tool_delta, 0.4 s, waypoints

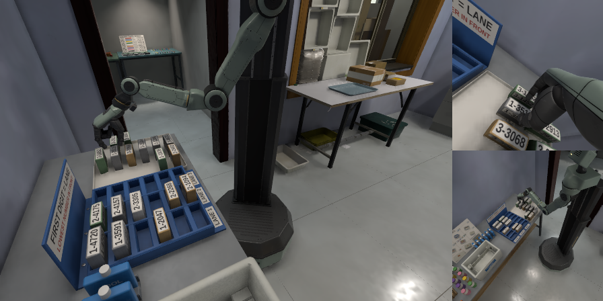R -492 471 799, -3 100 -2, -90 -3 -43, 22, tips 19 27 149, 20 85 150, 8 52 90, -13 48 80. Base. Camera 587, 0 54 84, 100 1 0

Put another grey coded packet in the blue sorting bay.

R497500509500499500499t500500500i500500500m500500500r500500500 B500500500
